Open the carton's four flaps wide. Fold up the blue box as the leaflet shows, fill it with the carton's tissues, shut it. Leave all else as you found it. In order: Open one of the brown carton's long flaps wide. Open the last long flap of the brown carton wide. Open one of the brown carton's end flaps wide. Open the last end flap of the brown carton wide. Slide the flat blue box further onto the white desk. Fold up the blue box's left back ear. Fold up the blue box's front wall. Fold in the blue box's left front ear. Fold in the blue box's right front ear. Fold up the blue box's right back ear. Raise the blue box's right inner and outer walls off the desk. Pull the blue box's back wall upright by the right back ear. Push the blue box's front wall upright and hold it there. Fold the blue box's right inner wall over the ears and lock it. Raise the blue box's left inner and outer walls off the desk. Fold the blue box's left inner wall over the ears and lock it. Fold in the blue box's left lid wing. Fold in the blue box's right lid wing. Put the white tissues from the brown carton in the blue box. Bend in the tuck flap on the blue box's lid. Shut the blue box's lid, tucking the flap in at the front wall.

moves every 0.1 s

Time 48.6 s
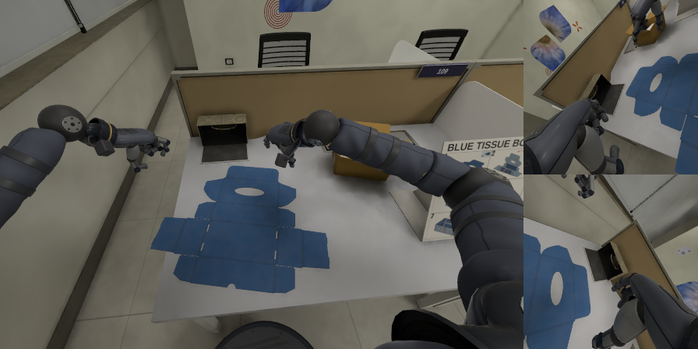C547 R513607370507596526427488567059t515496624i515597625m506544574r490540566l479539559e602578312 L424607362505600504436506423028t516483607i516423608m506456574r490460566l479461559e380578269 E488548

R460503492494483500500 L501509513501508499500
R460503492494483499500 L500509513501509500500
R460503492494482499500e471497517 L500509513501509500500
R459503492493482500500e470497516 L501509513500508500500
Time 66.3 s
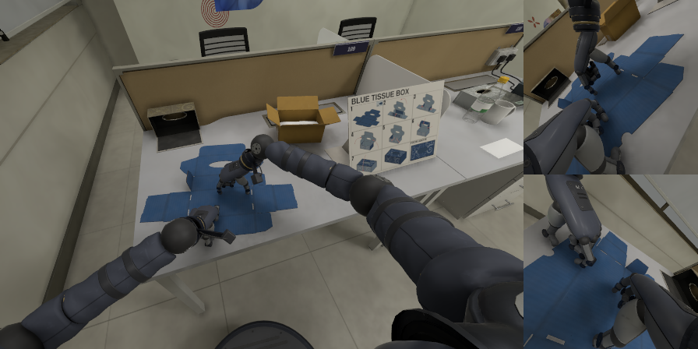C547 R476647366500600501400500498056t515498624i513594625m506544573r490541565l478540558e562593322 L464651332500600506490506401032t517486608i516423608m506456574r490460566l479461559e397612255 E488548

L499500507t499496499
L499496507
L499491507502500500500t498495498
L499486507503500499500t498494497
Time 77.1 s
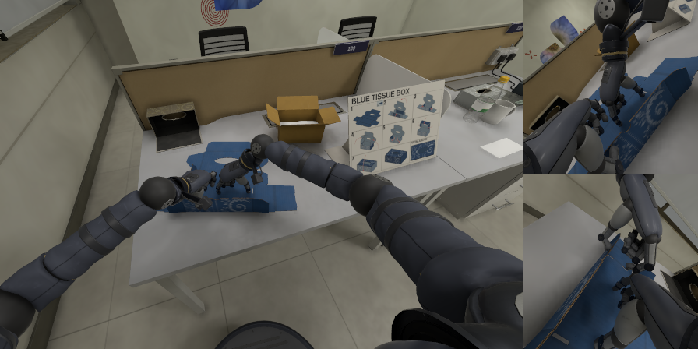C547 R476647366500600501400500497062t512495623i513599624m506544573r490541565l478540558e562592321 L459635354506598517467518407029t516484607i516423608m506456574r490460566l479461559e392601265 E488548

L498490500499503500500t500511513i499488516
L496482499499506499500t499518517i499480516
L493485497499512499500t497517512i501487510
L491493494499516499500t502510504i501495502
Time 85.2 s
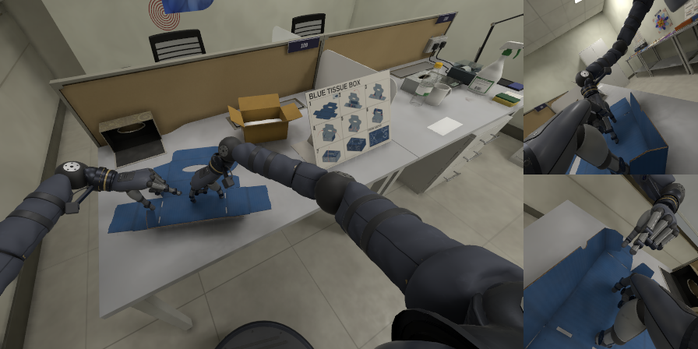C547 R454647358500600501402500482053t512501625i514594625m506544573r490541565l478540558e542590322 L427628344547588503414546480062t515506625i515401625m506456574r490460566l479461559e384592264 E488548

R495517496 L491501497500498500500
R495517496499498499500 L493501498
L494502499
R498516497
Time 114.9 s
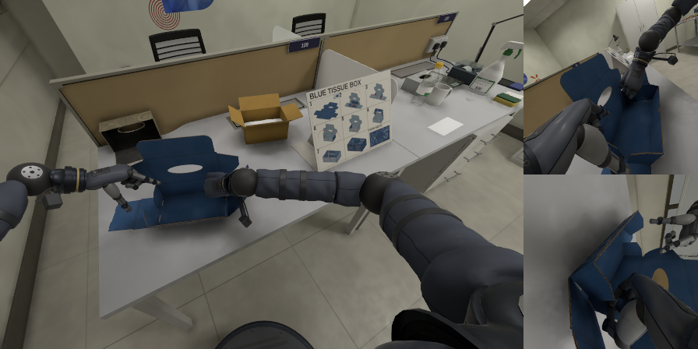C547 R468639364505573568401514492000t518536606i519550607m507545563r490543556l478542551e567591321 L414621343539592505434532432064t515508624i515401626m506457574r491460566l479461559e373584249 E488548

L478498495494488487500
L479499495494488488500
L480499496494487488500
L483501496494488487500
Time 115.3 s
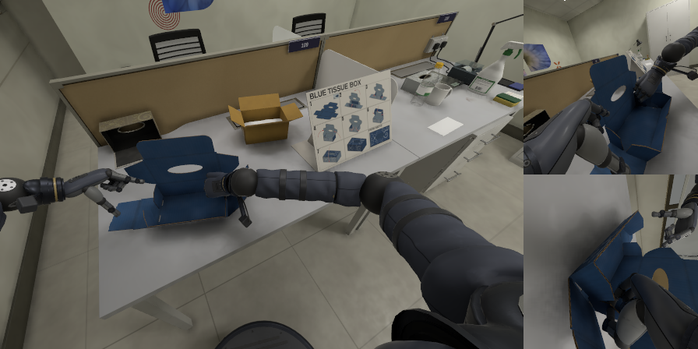C547 R468639364505573568401514492000t518536606i519550607m507545563r490543556l478542551e567591321 L405620341555583506455536418064t515508624i515401626m506457574r491460566l479461559e371585242 E488548

L486504495494488487500
L489507495495488487500e498501484
L493508496495488487500
L494510496494488488500
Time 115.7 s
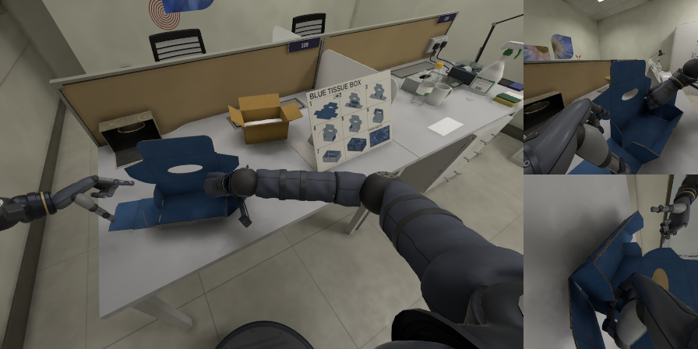C547 R468639364505573568401514492000t518536606i519550607m507545563r490543556l478542551e567591321 L401621339569572511477535409064t515508624i515401626m506457574r491460566l479461559e371585236 E488548

L496511496494488487500
L497511496494488487500
L497511496495488487500e505511484
L497511495495488488500e507515483
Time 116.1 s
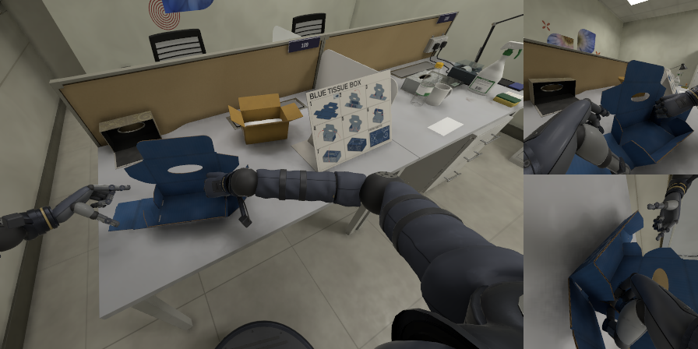C547 R468639364505573568401514492000t518536606i519550607m507545563r490543556l478542551e567591321 L399625337579559519501530405065t515508624i515400626m506457574r491460566l479461559e371588230 E488548

L497512495494488488500e508516483
L497511496494488487500e508515484
L497511496494488487500e509514484
L498511496494488487500e510514484
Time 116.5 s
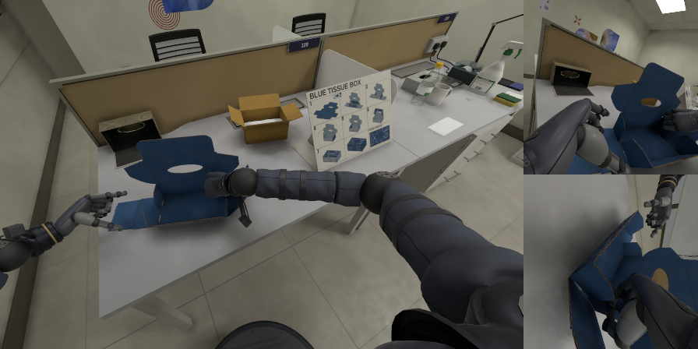C547 R468639364505573568401514492000t518536606i519550607m507545563r490543556l478542551e567590321 L398629335584545529523519404065t515508624i515400626m506457574r491460566l479461559e375595223 E488548

L498511495495488487500e511514484
L498511495495488487500e512514484
L497511496495488488500e512514485
L499509497496491491500e511513488
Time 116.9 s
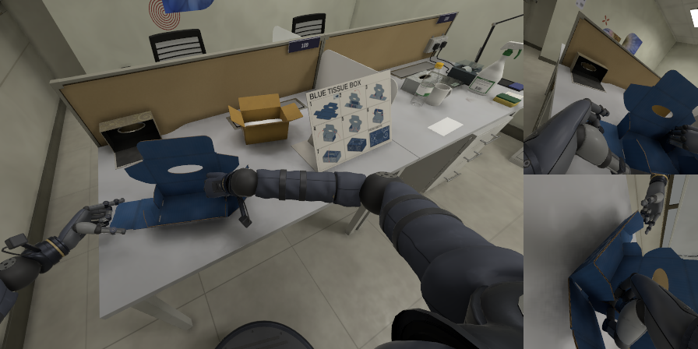C547 R468639364505573568401514492000t518536606i519550607m507545563r490543556l478542551e567591321 L397633333585532542542506409065t515508624i515400626m506457574r491460566l479461559e380601216 E488548

L499506498497494493500e509510492
L499503500498496496500e506506495
hold
hold
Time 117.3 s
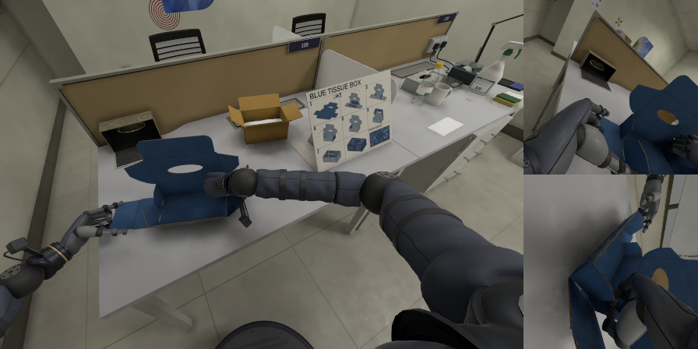C547 R468639364505573568401514492000t518536606i519550607m507545563r490543556l478542551e567591321 L397634332584528546548500412065t515508624i515400626m506457574r491460566l479461559e382604213 E488548

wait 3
L500500500
hold
L500500501
hold
hold
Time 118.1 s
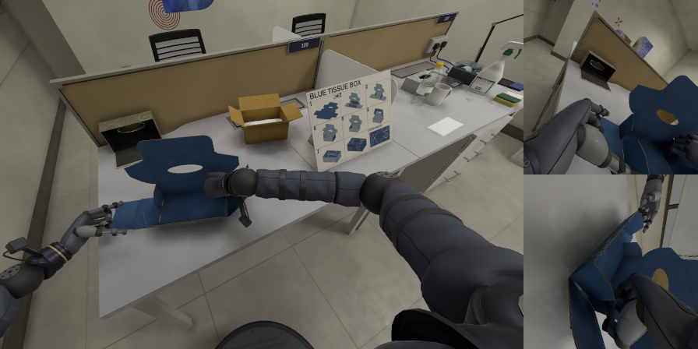C547 R468639364505573568401514492000t518536606i519550607m507545563r490543556l478542551e567591321 L397634332584528546548500412065t515508624i515400626m506457574r491460566l479461559e382603213 E488548

Lt499507497i506492498
Lt498514495i507494499
Li506494498
Li502494497
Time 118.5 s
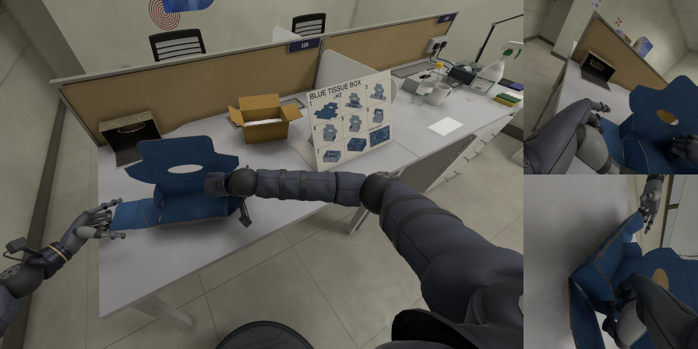C547 R468639364505573568401514492000t518536606i519550607m507545563r490543556l478542551e567591321 L397634332584528546548500412081t513521620i522393624m506457574r491460566l479461559e382603213 E488548

Li501491496
Li501488495
Li501488494
Li501491495
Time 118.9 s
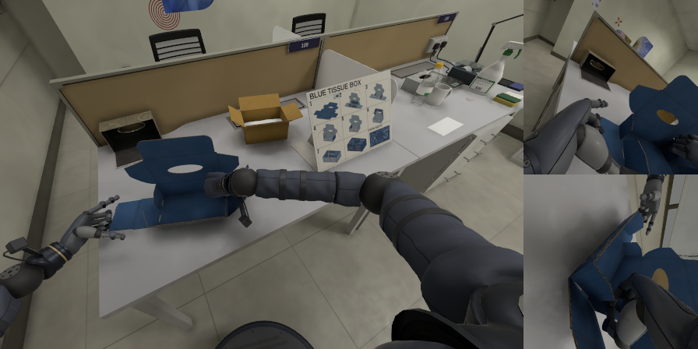C547 R468639364505573568401514492000t518536606i519550607m507545563r490543556l478542551e567591321 L397634332584528546548500412089t513522619i523379617m506457574r491460566l479461559e382603213 E488548

hold
hold
L514506504500501500500
L529510508500502500500
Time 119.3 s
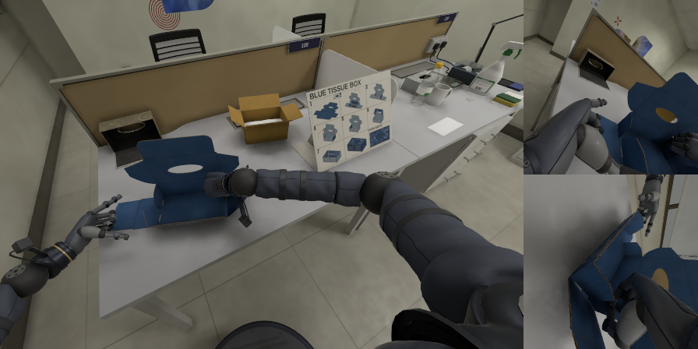C547 R468639364505573568401514492000t518536606i519550607m507545563r490543556l478542551e567591322 L401636333585528545547500412091t513522619i523376615m506457574r491460566l479461559e383604214 E488548

L535510511500503500500
L534507512500504500500
L528504515500503500500
L519502518499503500500
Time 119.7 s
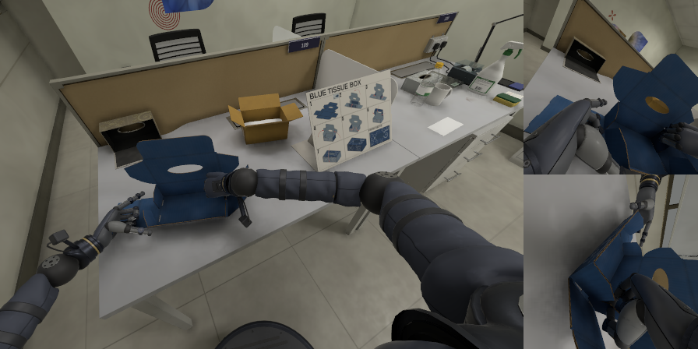C547 R468639364505573568401514492000t518536606i519550607m507545563r490543556l478542551e567591321 L414638339587527541543501410091t513522619i523376615m506457574r491460566l479461559e386608219 E488548

L508501521e498500522
L500501521500501500500e499500521
L498501513500501500500t501499500e500500513
L499501505
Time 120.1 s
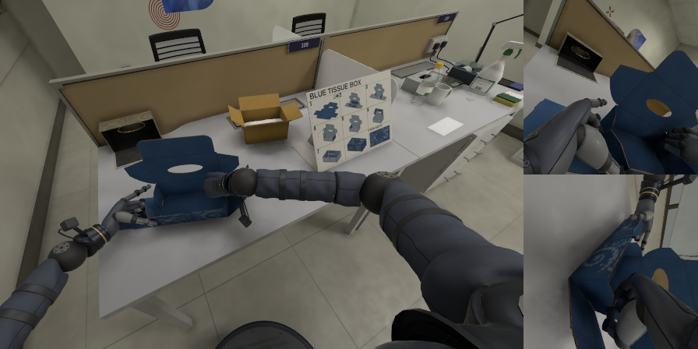C547 R468639364505573568401514492000t518536606i519550607m507545563r490543556l478542551e567591321 L415638345588527539540500409091t513522619i523376615m506457574r491460566l479461559e386609227 E488548

Lt501498501
hold
Lt501498501
L502501504500505500500
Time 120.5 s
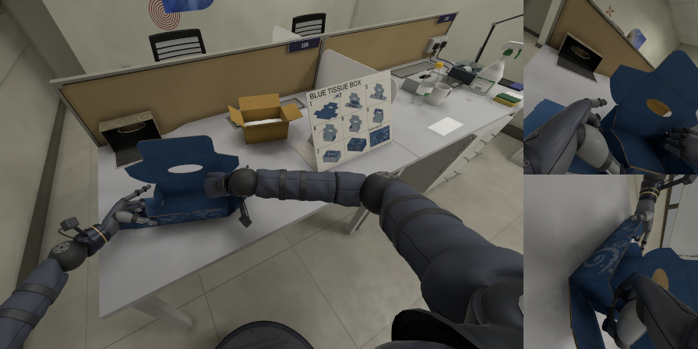C547 R468639364505573568401514492000t518536606i519550607m507545563r490543556l478542551e567591321 L415638345588527538540500408090t514521619i523376615m506457574r491460566l479461559e386609227 E488548

L504501507500511500500
L506501509500515500500
L507501508500515500500
L505502506500512501500
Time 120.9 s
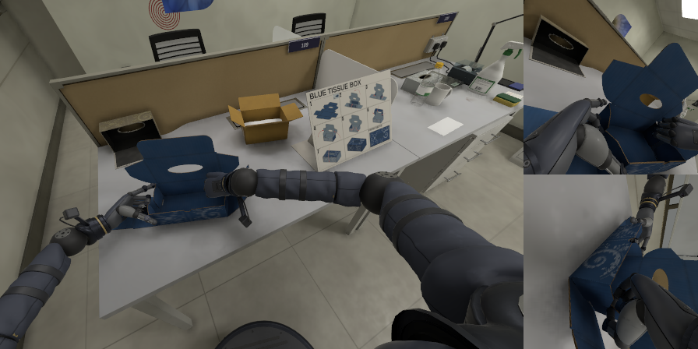C547 R468639364505573568401514492000t518536606i519550607m507545563r490543556l478542551e567591321 L418638347594527519520501402090t515521619i523376615m506457574r491460566l479461559e387609237 E488548

L504504503499508501500
L502507501
L501510500500501500500
L501512500i500499499
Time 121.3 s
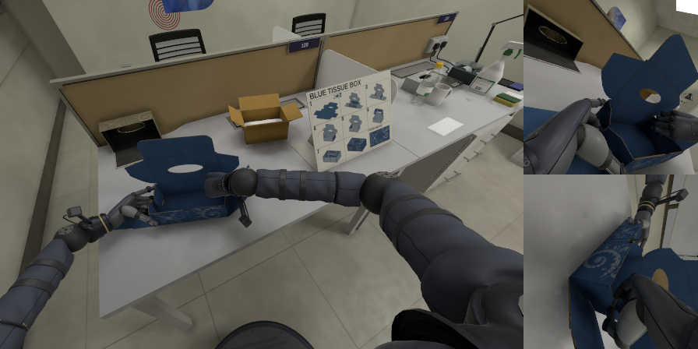C547 R468639364505573568401514492000t518536606i519550607m507545563r490543556l478542551e567591321 L418641347595528515515501401090t515520619i524375614m506457574r491460566l479461559e388609241 E488548

L501511500i500497498
L501511500i500495496
Ll499500501
R502507503 Li500499500
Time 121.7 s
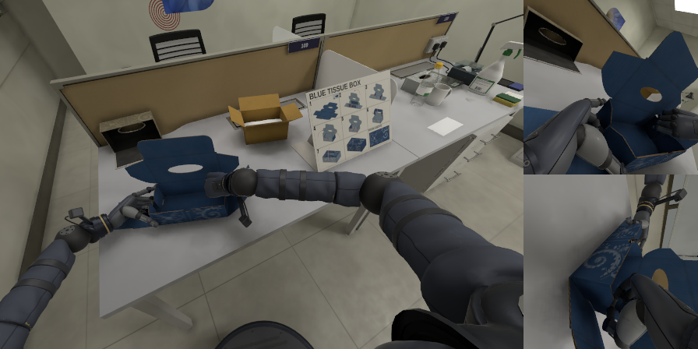C547 R468639364505573569401514492000t518537606i519550607m507545563r490543556l478542551e567591322 L418642348594529515515502401091t515520619i523373613m506457574r491460566l480461558e389610242 E488548

Li500501501
R502506503500501499500t502512494i503488492 L501508500i500503502
R503504503500504499500t501504498i501496497
R503502503499506499500t500499500i500501500
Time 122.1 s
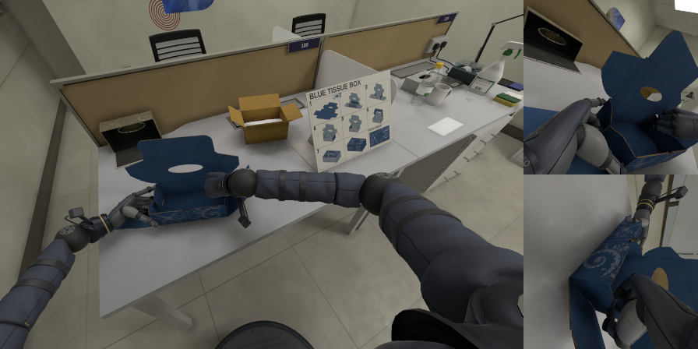C547 R469639364507573568401514495000t518536606i519551607m507545563r490543556l478542551e567591321 L418642348594530515515502401089t515520619i523376615m506457574r491460566l480461558e389610241 E488548

R503501503499505499500t500498500i500502500
R501501503t500496500i499503500
R499500502t500496500i499504500
R499496501t499490501i498515500m500500502r500499502l501498502
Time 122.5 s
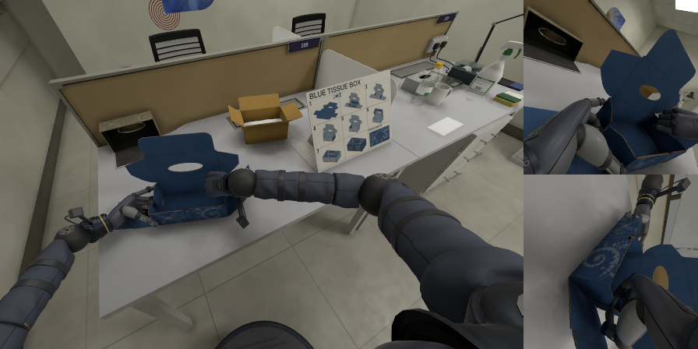C547 R469639364509573568401514498003t518531606i519555607m507545563r490543556l478542551e566592321 L418642347594530515515502401090t515521619i523375614m506457574r491460566l480461558e388610241 E488548

R500485496t498483502i497520500m500499507r500498506l500499503
R501474492t498485503i497519500m500499509r500499504l500498506
R501467488498500501500t498493500m499499507l500500504
R502466487496499501500t499499499i499505500m499500504r500500502l500500502
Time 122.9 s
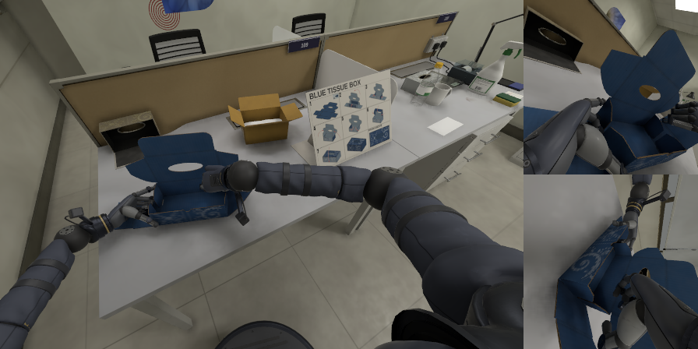C547 R470627360508574567401513498029t515516608i516577608m506543572r490541561l478540557e568588323 L418642347594530515515502401090t515521619i523375614m506457574r491460566l480461558e388610241 E488548

R501473491491498503500m500500502l501500502
R501484496485497504500t501500499r500500502l500500502
R501490499482496505500m500500501r500500502l500500502
R500492500482496506500r500500502l500500501
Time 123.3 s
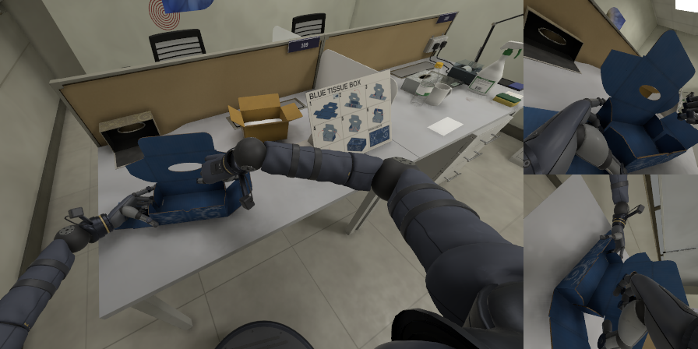C547 R470620356500587550401505491029t516517607i516578608m506543574r490541564l478540559e571583325 L418642347594530515515502401090t515521619i523375614m506457574r491460566l480461558e388610241 E488548

R500492500482496507500r500500502
R500493500482496506500l501499501
R500493500482496506500r500499501
R502493500483496506500
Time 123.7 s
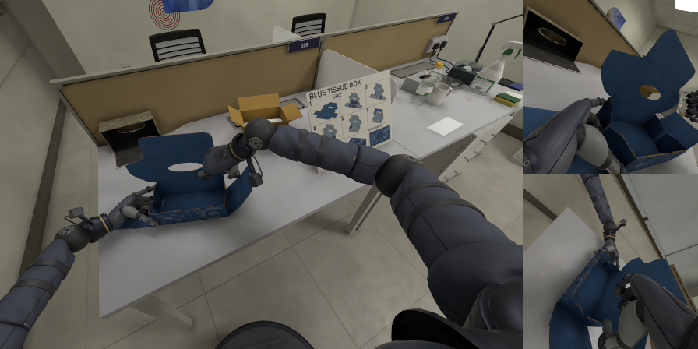C547 R470617355489596526401493485029t516517607i516578608m506543574r490541566l479539560e573581325 L418642347594530515515502401090t515521619i523375614m506457574r491460566l480461558e388610241 E488548

R510493501484496509500
R521492503487496512500
R535494506492497515500
R545497507495497516500
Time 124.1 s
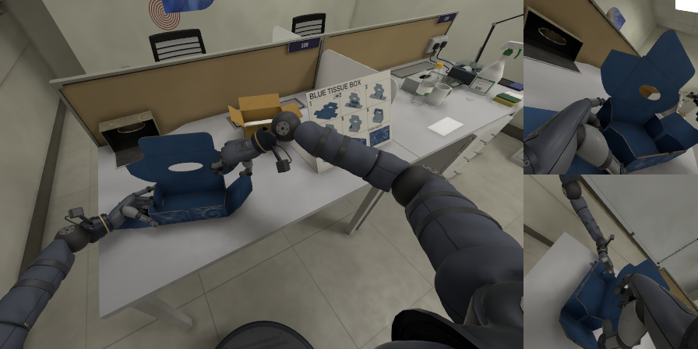C547 R481613355470595510406472482029t516517607i516578608m506543574r490540566l479539560e582584320 L418642347594530515515502401090t515521619i523375614m506457574r491460566l480461558e388610241 E488548

R550507508497498513500e541512474
R549517508498499509500e535510475
R540528507499499505500e523511479
R528534505499499503500
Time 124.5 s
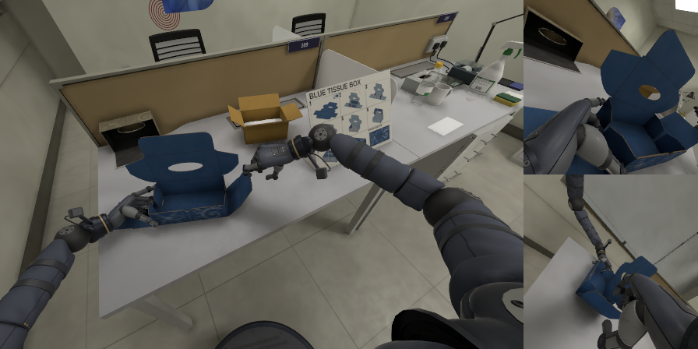C547 R499621358458591507410460481029t516517607i516578608m506543574r490540566l479539560e597590310 L418641347594530515515502401090t515521619i523375614m506457574r491460566l480461558e388610241 E488548

R511534503
R499529501
R495517501
hold
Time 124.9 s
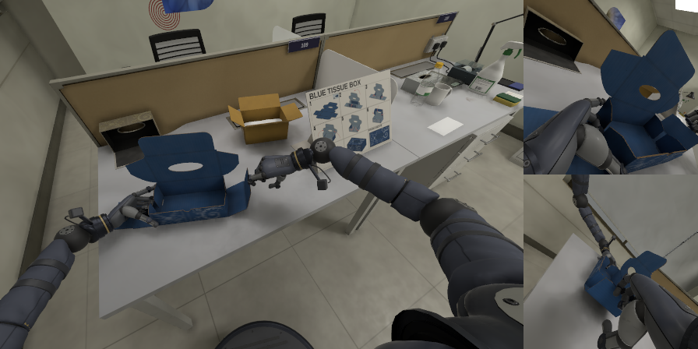C547 R500630358457590507411459481029t516517607i516577607m506543574r490540566l479539560e597594307 L418642347594530515515502401090t515521619i523375614m506457574r491460566l480461558e388610241 E488548

R498502501
hold
R496502500
R484504498500500500500
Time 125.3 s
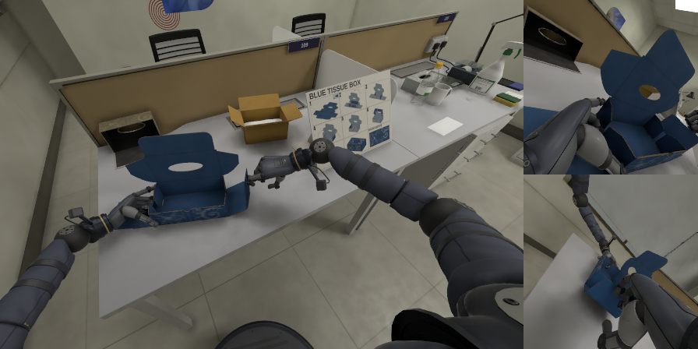C547 R499631358457590507411459481029t516517607i516577607m506543574r490540566l479539560e596595307 L418642347594530515515502401090t515521619i523375614m506457574r491460566l480461558e388610241 E488548

R472506496500500501500
R465508495499500504500
R464509495499499506500
R467511496499499507500i500499500e477514501
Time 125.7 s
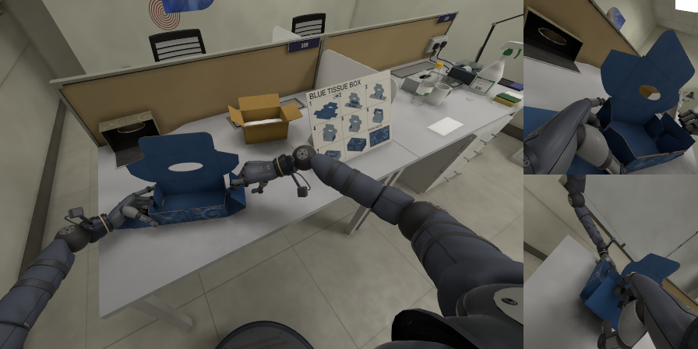C547 R485633355451587505414453481029t516517607i516578608m506543574r490540566l479539560e588600308 L418642347594530515515502401090t515521619i523375614m506457574r491460566l480461558e388610241 E488548

R470512497499499508500e478514500
R473508498500500504500
R476503498501501498500
R478499498501501494500
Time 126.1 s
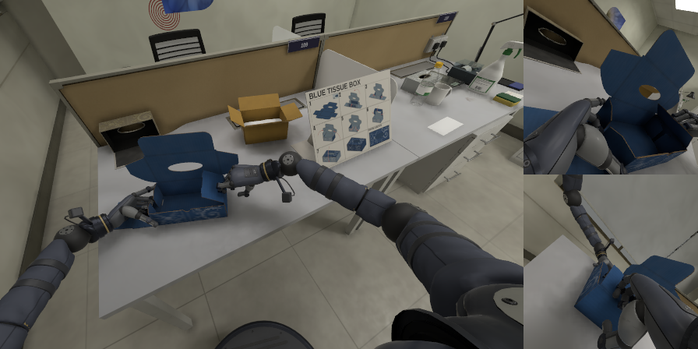C547 R474635354449586506415450481026t516517607i517571604m506543574r490540566l479539560e580603309 L418641347594530515515502401090t515521619i523374614m506457574r491460566l480461558e388610241 E488548

R478500497501500493500i499506503
R478502497501500491500i498509505 L500508499
R482502499501502490500 Li500504502
R487501501501502490500i500503501 Li500505503
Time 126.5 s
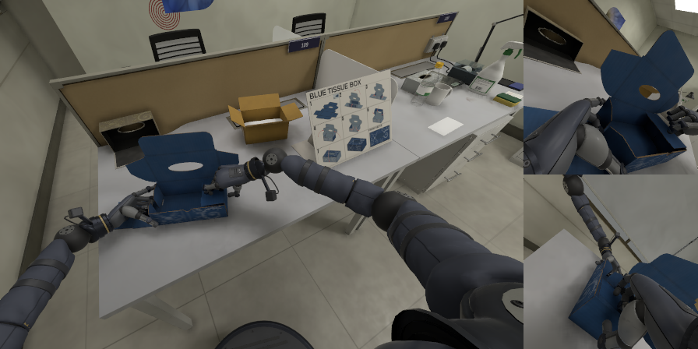C547 R467635353460591507410462482030t516517607i516579609m506543574r490540566l479539560e575599314 L418641347594530515515502401090t515521619i523376615m506457574r491460566l480461558e388610241 E488548

R492502501501502490500i500501500 L501508500i500506503
R496502501501501493500 Li500505503
Ri500499500 Li500505503
R500502501500500499500 Li500505503
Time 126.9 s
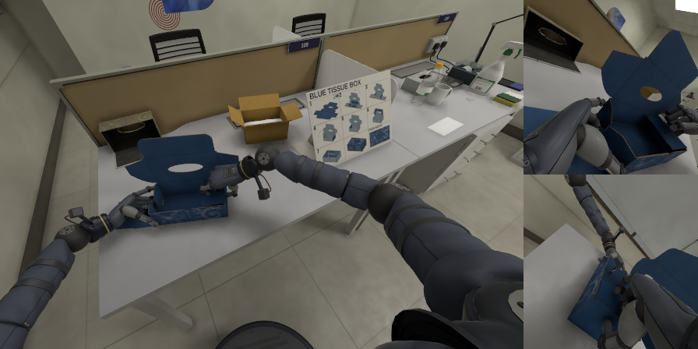C547 R466636353467594509407469482030t516517607i516580608m506543574r490540566l479539560e572595318 L418641348594530515515502401088t515521619i523378616m506457574r491460566l480461558e388610241 E488548

Ri500498499 L501508499
Ri500498499 Li499505503
R499501502500500499500t501504500i501495500
R499503502501501493500t501505500i501495500
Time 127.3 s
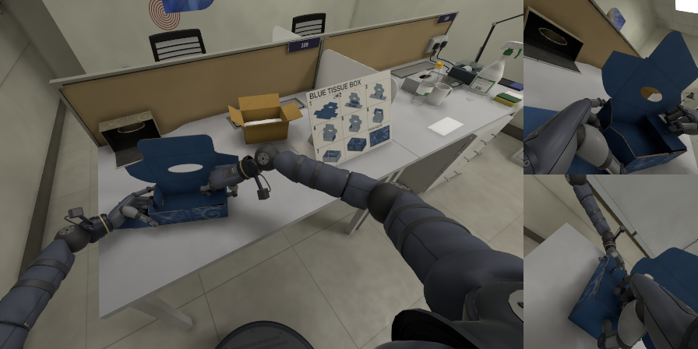C547 R466636353469595509406471482027t516518607i516577608m506543574r490540566l479539560e572595318 L418641348594530515516502401088t515521619i523378616m506457574r491460566l480461558e388610241 E488548

R498504502502502487500t500503500e491483512
R498505501502502484500i500497499e487479514
R498506501502502482500t499503499i500497499m500500498r500500499l500500498
R499506502503502481500t500504499i500497499r500500498
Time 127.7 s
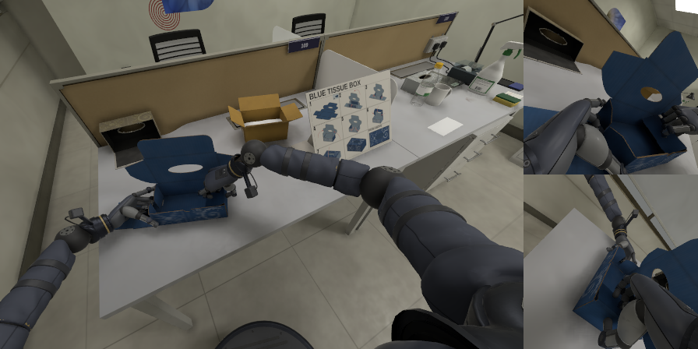C547 R466638353493599513401495485023t516520606i517573607m506543573r490540565l479539559e567588323 L418642348594529516516502401088t515521619i523378616m506457574r491460566l480461558e389610241 E488548

R500504502503503481500m500500497
R500503502503503482500t501504499i500497500r500501498l500501498
R500503502502503482500t501504499m500500498r500501498
R501503502502502482500t501506499i501496500
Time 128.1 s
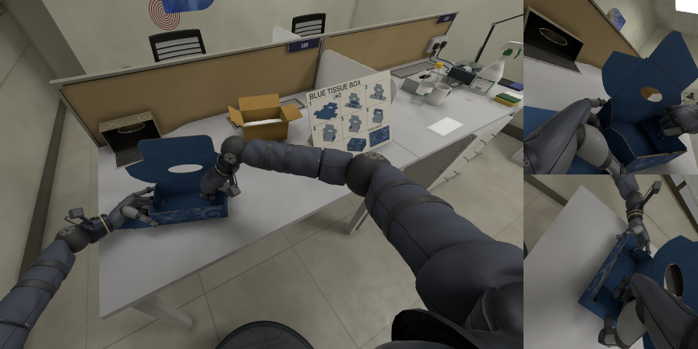C547 R468640354520596516403522489018t517523606i517570607m506543570r490541562l478540557e557581327 L418642348594529516516502401088t515521619i523378616m506457574r491460566l480461558e389610241 E488548

R501502502502502483500t501506499i501495499m500500498r500500498l500500499
R501501501502502486500t501507499i501495499
R501501501502502488500t500507498i500495499l501500499
R500501501502501490500t500508498i500495499m500500499l501500499
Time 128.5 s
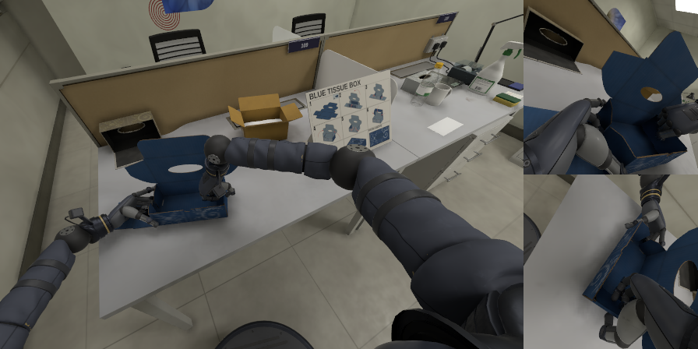C547 R470640354540590519409542493011t517528606i518565606m506543569r490541561l479540555e548577328 L418642347594529516516502401088t515521619i523378616m506457574r491460566l480461558e389610241 E488548

R499500501501501492500t501508497i501495499r500501499
R499500501t501509497i501495499m500501499l500501499
R499500500t501510496i501495499m500501499r499501499l500501499
Rt501510496i501495499m500500499r499500499
